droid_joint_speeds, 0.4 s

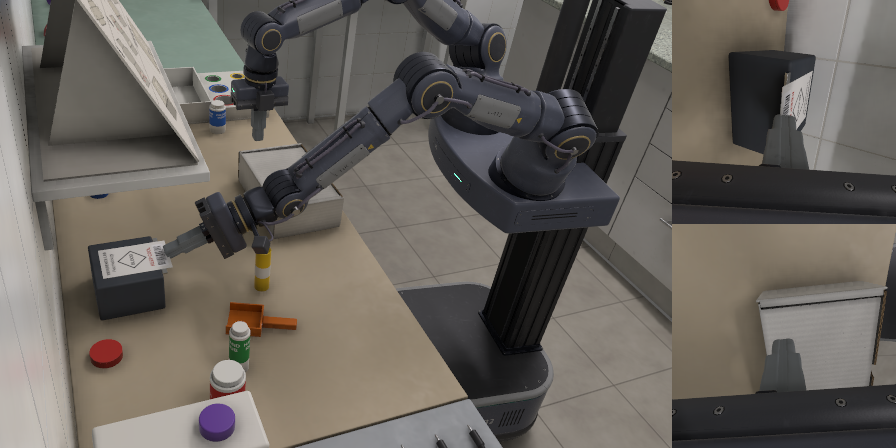R joints -25 65 -17 48 -5 73 -81, 626 -36 137, 0 0 -100, -99 -17 0, 0. L joints -2 72 -20 58 13 -18 -102, 826 272 83, 91 13 -38, 38 5 92, 0. Torso joints 520. Base. Camera 849 1196 826, -26 -76 -59, -96 25 11

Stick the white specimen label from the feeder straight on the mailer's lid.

[0.00, 0.00, 0.00, 0.00, 0.00, 0.00, 0.00, 1.00, -0.03, -0.07, -0.03, -0.05, 0.02, 0.07, 0.01, 1.00, 0.000, 0.000, 0.000, 0.000]
